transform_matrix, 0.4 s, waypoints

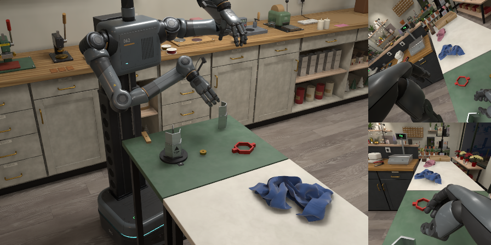R 502 165 174, 35 48 -81, 86 -51 7, 21, tips 17 28 124, 25 65 125, 6 66 125, -14 66 121. L 501 247 439, 0 0 -100, -100 0 0, 96, tips 17 13 122, 29 -106 123, 6 -107 125, -18 -107 121. Base. Camera 1707 -999 923, -69 56 -46, 63 77 -1
right matrix: 0.375 0.859 0.348 0.502 0.716 -0.507 0.480 0.165 0.589 0.069 -0.805 0.174; gripper: 0.021; thumb: 0.017 0.028 0.124; index: 0.025 0.065 0.125; middle: 0.006 0.066 0.125; ring: -0.014 0.066 0.121
left matrix: 0.000 -1.000 -0.001 0.501 -1.000 0.000 0.002 0.247 -0.002 0.001 -1.000 0.439; gripper: 0.096; thumb: 0.017 0.013 0.122; index: 0.029 -0.106 0.123; middle: 0.006 -0.107 0.125; ring: -0.018 -0.107 0.121
base: 0.000 0.000 0.000

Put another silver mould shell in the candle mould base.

right matrix: 0.384 0.853 0.353 0.490 0.710 -0.518 0.477 0.208 0.590 0.067 -0.805 0.153; index: 0.025 0.066 0.125
left matrix: 0.000 -1.000 0.000 0.500 -1.000 0.000 0.000 0.247 0.000 0.000 -1.000 0.440
